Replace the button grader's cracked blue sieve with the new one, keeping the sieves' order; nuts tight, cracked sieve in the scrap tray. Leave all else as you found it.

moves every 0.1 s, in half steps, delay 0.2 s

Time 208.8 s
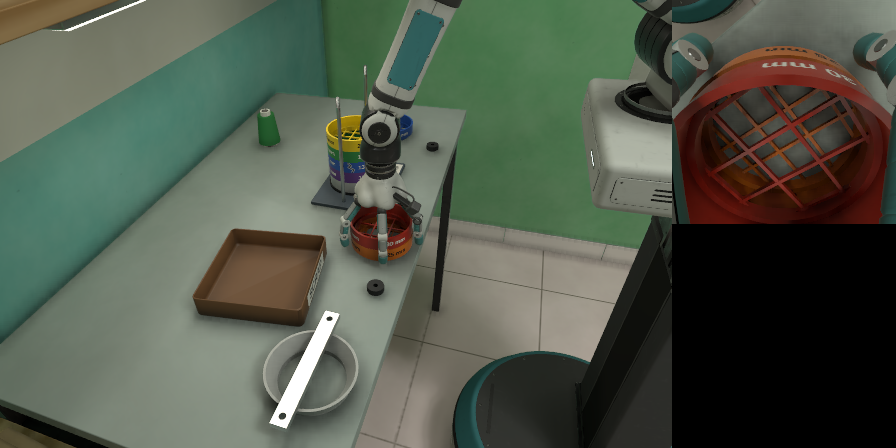C538 R519662446500600500406500535145t500419647i577474647m548565647r453564647l424474647e567509441

hold
hold
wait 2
R504486501t500497500i503499500m502503500r497504500l496499500
R507468501501500501500t500496500
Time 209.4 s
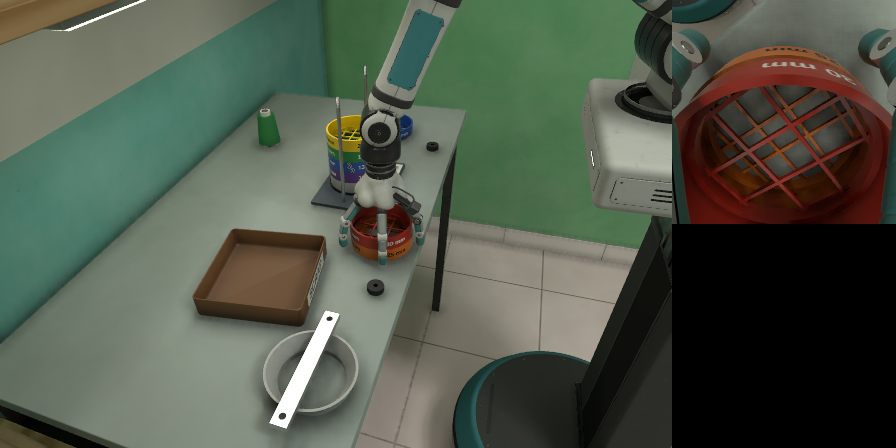C538 R519662446500600500406500535148t500417647i579474647m548566647r452566647l422474647e567509441

R507446501m502503500
R504430504
R505422515
R510420531
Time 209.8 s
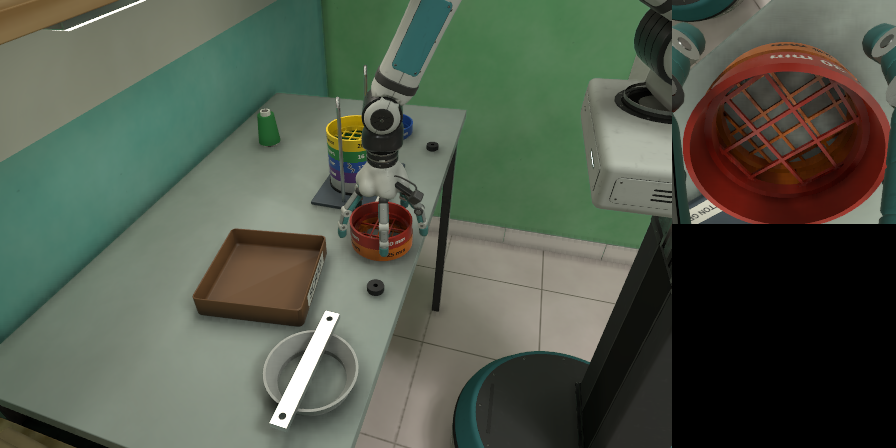C538 R520652446500600501406499535157t500413647i582473646m551570646r449570647l418473647e573502440

R512420549
R515420563
R519424571
R520432576
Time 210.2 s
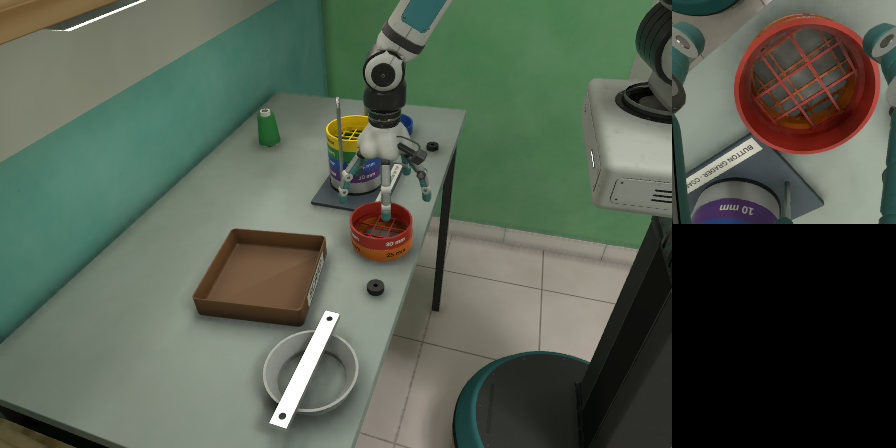C538 R522637453500600500406500535157t500413647i582473646m551570646r449570647l418473647e582494442

R522452583
R522472591500500500500
R523488600
R523496602
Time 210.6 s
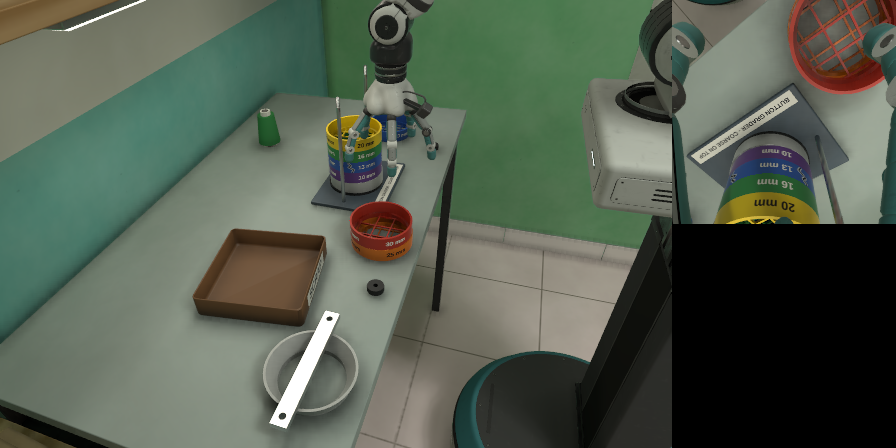C538 R527624473500600500406500534157t500413647i582473646m551570647r449570647l418473647e594488448

R514500589
R498500574
R469500558
R445498545
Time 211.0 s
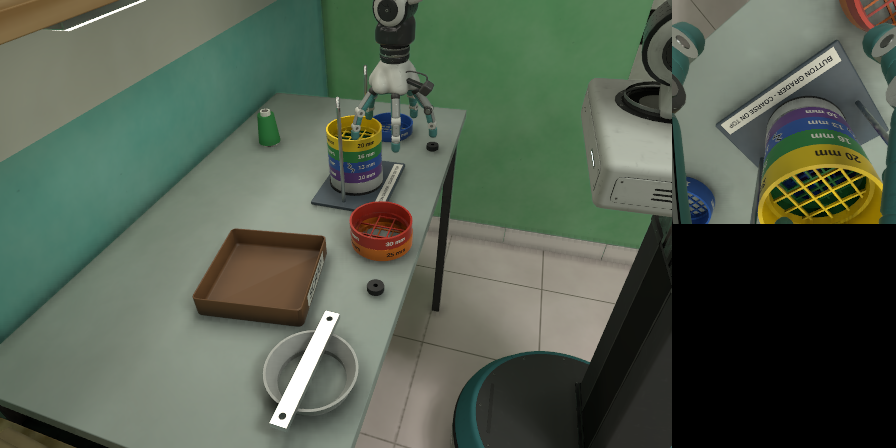C538 R529623493500600500406500534157t500413647i582473646m551570647r449570647l418473647e594490456

R427498536
R423498530
R439500522
R460498514
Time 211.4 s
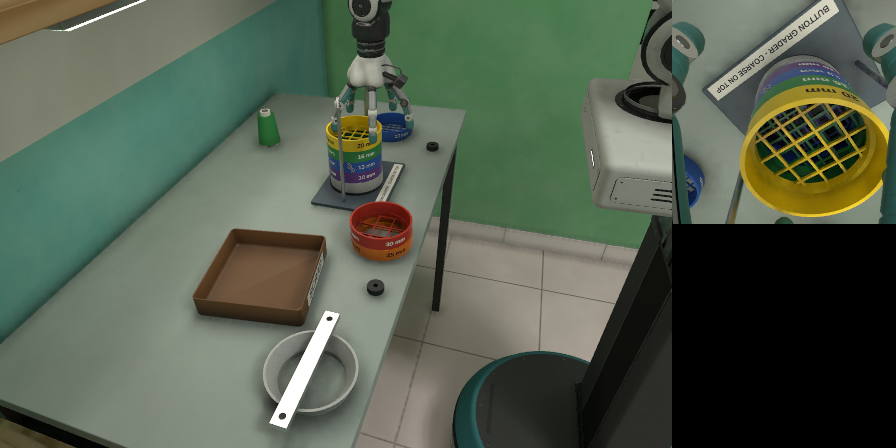C538 R516623501500600500406500534157t500413647i582473646m551570647r449570647l418473647e587496461

R482498505
R497498500
hold
hold
